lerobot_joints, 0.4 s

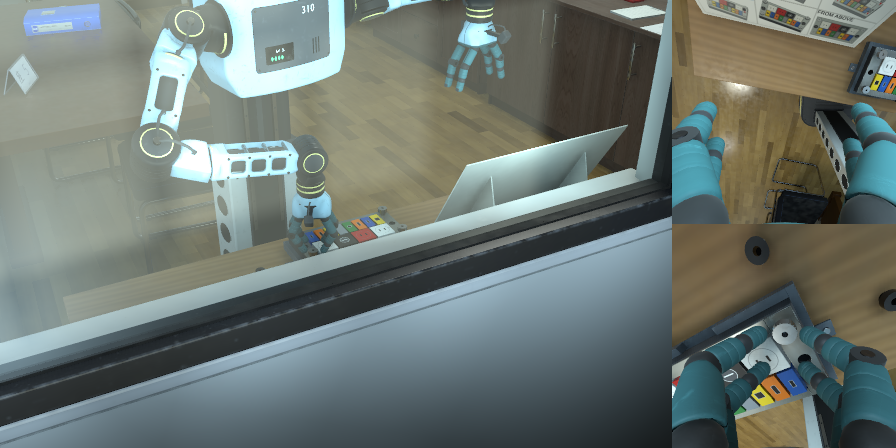R joints 44 42 -82 116 -127 82 22, 318 -102 66, -6 5 -100, -62 -79 0, 27, tips 19 -22 132, 19 21 131, -19 21 131, -19 -21 131. L joints 117 98 -103 133 -83 103 -54, 322 361 337, 0 0 -100, 0 -100 0, 112, tips 19 66 131, 19 -66 131, -19 -66 131, -19 66 131. Torso joints 788. Base. Camera 1537 -896 966, -71 49 -51, 59 81 -3
{"right_j1.pos": 43.9, "right_j2.pos": 41.7, "right_j3.pos": -82.3, "right_j4.pos": 115.8, "right_j5.pos": -126.5, "right_j6.pos": 81.7, "right_j7.pos": 21.6, "right_grip.pos": 24, "right_thumb_x.pos": 18.9, "right_thumb_y.pos": -21.9, "right_thumb_z.pos": 131.5, "right_index_x.pos": 18.6, "right_index_y.pos": 21.1, "right_index_z.pos": 131.0, "right_middle_x.pos": -18.6, "right_middle_y.pos": 21.3, "right_middle_z.pos": 131.2, "right_ring_x.pos": -18.6, "right_ring_y.pos": -21.1, "right_ring_z.pos": 131.0, "left_j1.pos": 117.5, "left_j2.pos": 97.8, "left_j3.pos": -102.8, "left_j4.pos": 132.6, "left_j5.pos": -82.7, "left_j6.pos": 102.9, "left_j7.pos": -54.0, "left_grip.pos": 100, "left_thumb_x.pos": 18.6, "left_thumb_y.pos": 66.1, "left_thumb_z.pos": 131.0, "left_index_x.pos": 18.6, "left_index_y.pos": -66.1, "left_index_z.pos": 131.1, "left_middle_x.pos": -18.6, "left_middle_y.pos": -66.1, "left_middle_z.pos": 131.0, "left_ring_x.pos": -18.6, "left_ring_y.pos": 66.1, "left_ring_z.pos": 131.0, "t1.pos": 788.2, "forward.pos": 0.0, "left.pos": 0.0, "turn_left.pos": 0.0}

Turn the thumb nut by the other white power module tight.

{"right_j1.pos": 52.8, "right_j2.pos": 41.8, "right_j3.pos": -91.7, "right_j4.pos": 115.5, "right_j5.pos": -122.8, "right_j6.pos": 81.8, "right_j7.pos": -31.9, "right_grip.pos": 24, "right_thumb_x.pos": 18.9, "right_thumb_y.pos": -21.9, "right_thumb_z.pos": 131.5, "right_index_x.pos": 18.6, "right_index_y.pos": 21.0, "right_index_z.pos": 130.4, "right_middle_x.pos": -18.6, "right_middle_y.pos": 21.5, "right_middle_z.pos": 131.2, "right_ring_x.pos": -18.6, "right_ring_y.pos": -21.1, "right_ring_z.pos": 131.1, "left_j1.pos": 117.5, "left_j2.pos": 97.8, "left_j3.pos": -102.8, "left_j4.pos": 132.6, "left_j5.pos": -82.7, "left_j6.pos": 102.9, "left_j7.pos": -54.0, "left_grip.pos": 100, "left_thumb_x.pos": 18.6, "left_thumb_y.pos": 66.1, "left_thumb_z.pos": 131.0, "left_index_x.pos": 18.6, "left_index_y.pos": -66.1, "left_index_z.pos": 131.1, "left_middle_x.pos": -18.6, "left_middle_y.pos": -66.1, "left_middle_z.pos": 131.1, "left_ring_x.pos": -18.6, "left_ring_y.pos": 66.1, "left_ring_z.pos": 131.0, "t1.pos": 788.2, "forward.pos": 0.0, "left.pos": 0.0, "turn_left.pos": 0.0}
